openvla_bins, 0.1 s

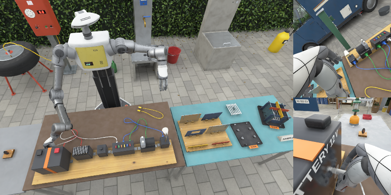R -759 443 1244, 14 92 36, -99 14 2, 4, tips 17 36 121, 19 63 123, 7 49 67, -12 46 60. L 105 -109 1188, -1 61 79, -16 -78 60, 104, tips 9 10 133, 25 -112 135, 6 -113 135, -11 -113 131. Base. Camera 2114, 1 -61 -79

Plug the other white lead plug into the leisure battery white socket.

127 122 126 128 128 128 24 127 125 128 127 132 128 128 127 131 128 127 130 128 128 128 128 128 128 255 128 128 128 128 128 128 128 128 128 128 128 128 128 128 128
